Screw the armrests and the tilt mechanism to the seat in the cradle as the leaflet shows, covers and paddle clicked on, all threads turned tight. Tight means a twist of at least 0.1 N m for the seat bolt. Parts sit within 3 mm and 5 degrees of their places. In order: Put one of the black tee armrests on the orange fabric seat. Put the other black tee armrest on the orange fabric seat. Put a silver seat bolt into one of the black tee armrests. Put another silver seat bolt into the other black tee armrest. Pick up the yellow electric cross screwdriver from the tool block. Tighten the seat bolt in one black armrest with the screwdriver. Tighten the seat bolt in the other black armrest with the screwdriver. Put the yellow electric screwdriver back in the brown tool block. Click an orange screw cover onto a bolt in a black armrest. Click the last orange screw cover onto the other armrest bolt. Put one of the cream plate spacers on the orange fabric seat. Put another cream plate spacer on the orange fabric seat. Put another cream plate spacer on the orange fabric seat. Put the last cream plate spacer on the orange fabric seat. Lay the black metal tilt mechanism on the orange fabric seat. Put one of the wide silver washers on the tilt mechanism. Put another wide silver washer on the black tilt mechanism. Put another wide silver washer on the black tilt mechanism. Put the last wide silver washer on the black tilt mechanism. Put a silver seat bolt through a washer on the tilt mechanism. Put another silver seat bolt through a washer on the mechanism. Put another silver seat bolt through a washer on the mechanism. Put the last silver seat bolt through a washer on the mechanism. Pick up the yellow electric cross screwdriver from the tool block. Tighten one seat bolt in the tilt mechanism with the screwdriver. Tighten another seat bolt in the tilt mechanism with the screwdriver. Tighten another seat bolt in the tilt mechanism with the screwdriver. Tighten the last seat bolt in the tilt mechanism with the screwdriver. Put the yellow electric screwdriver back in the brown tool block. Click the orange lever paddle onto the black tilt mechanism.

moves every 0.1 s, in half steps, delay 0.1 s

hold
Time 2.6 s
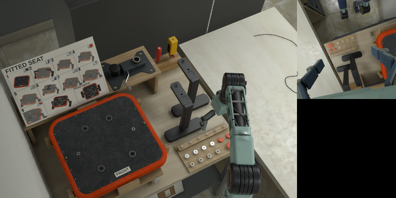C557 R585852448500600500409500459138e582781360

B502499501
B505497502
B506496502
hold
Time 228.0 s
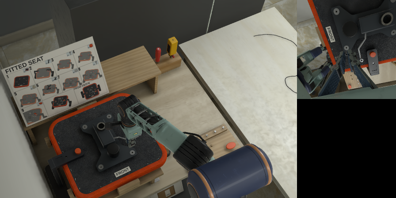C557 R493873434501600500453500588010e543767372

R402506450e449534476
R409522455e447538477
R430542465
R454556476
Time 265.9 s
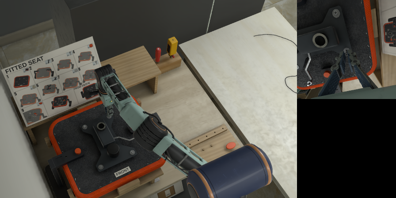C557 R471889481500600500454500589010e514801408

R500510500
R500510500
R500510500
R500512500
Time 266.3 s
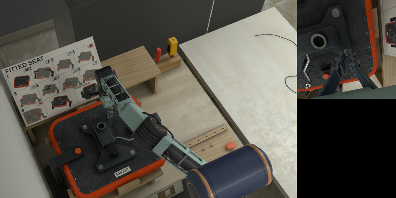C557 R471891481500600499454501589010e514801408

R499512502
R500510500
R500510500
R500510500
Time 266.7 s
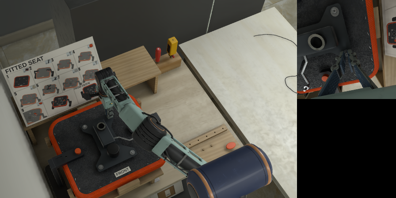C557 R471894481500600500454500589009e513802408

hold
hold
hold
R503500499500500500516
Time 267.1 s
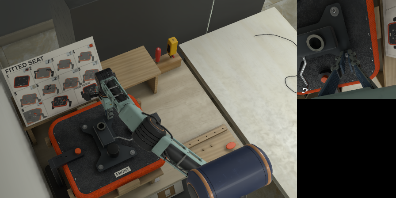C557 R470895481500600499454500589010e513803409

hold
hold
hold
R497500501
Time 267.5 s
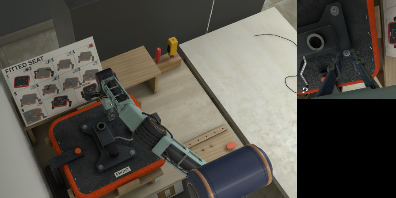C557 R471895481500600499454501589026e513803408

hold
R500500500
hold
hold
R507482508498504504540
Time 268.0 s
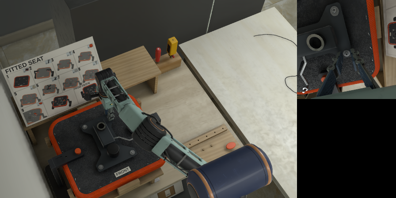C557 R471895481500600499454500589026e513803408

R518466517497510507540
R540466537494520513540e527478522
R559478554493528519534e536478537
R567492565493530523500e542480546
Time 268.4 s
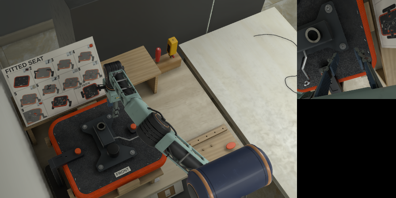C557 R477889487493600497464500593058e517799411

R568498567493530523500
R568502567496530522500
R568504567496530522500
R568506567498532523500
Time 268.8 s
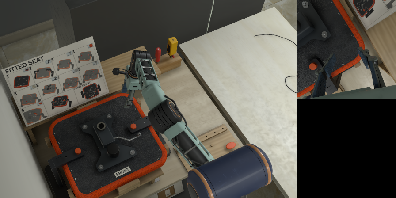C557 R491889502474597496486500599072e526796422

R568508567500530524500
R566508566502530523500e543500540
R567508569502530523500e541506539
R563510567505530522500
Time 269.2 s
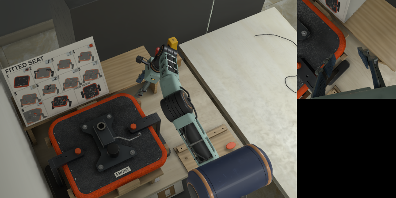C557 R506890517457590504510500600072e537795432

R567514569505532522500
R567514569507532523500
R567512569509530522500
R566514571510530520500
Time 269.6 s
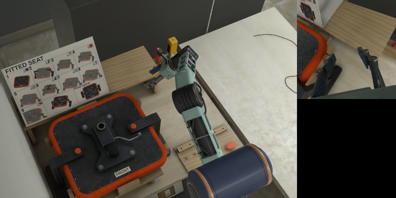C557 R520893532445581519533501595072e547797441

R564516570510530520500e540522532
R563518572512532521500e537524530
R563516572515532520500e539524529
R563518572516532518500e539528529
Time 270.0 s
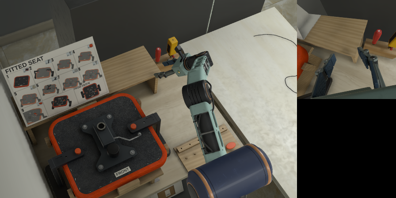C557 R534897548440570538554500584072e557802448

R562520571516532518500e537532529
R559522572517532517500e536536528
R556522573519530516500e531544528
R555526577519530516500e527552526
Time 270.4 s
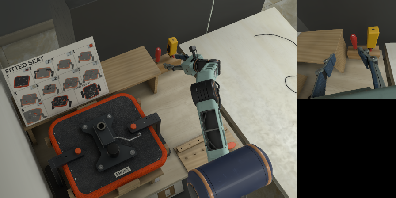C557 R548901564442556559572500570072e565809455

R548530576520532514500e521558525
R534532569519530511500e510558520
R518532559515524509500
R505526546511516505500
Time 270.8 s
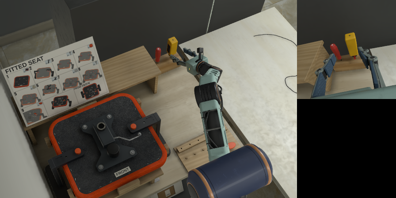C557 R557908580452542577585500552072e571822461

R494518532507508503500
R491508515
R494502504
hold
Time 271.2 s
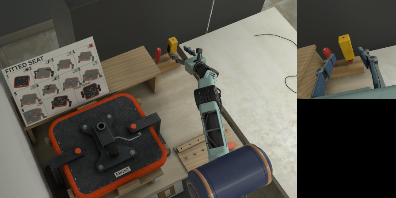C557 R557912586456538581588500548072e572830463

hold
hold
hold
R489510519502502501500
R479520539504502502500
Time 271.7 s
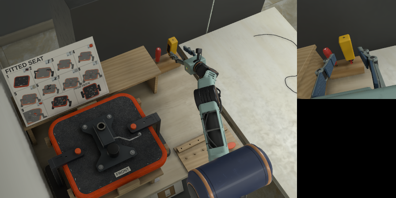C557 R557911586456538581588500548072e571830463

R478526547
R479522545
R479518541
R480518537
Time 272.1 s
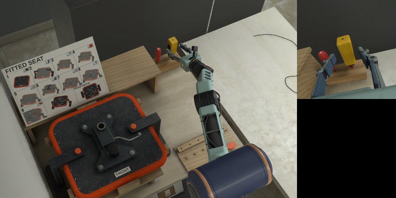C557 R552916595456536582588500547072e573844465

R487512527
R493506514
R497502507
hold
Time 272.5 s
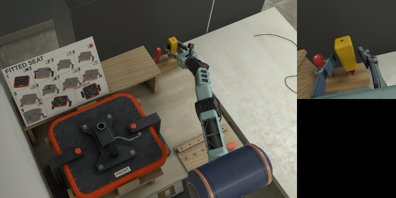C557 R549919601456536582588500547072e576856465

R500500500
hold
hold
R500500500500500500460
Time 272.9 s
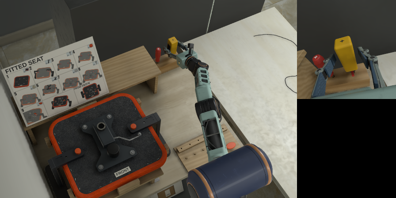C557 R549919602456536582588500547072e576856465

R500500500500500500460
R500500500500500500460
R500500500500500500467
hold
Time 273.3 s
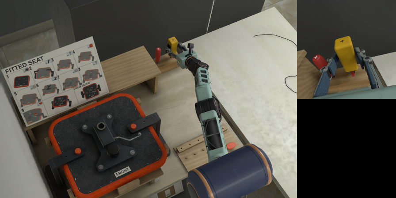C557 R549919602456536582588500547048e576856465

hold
hold
hold
R500482500
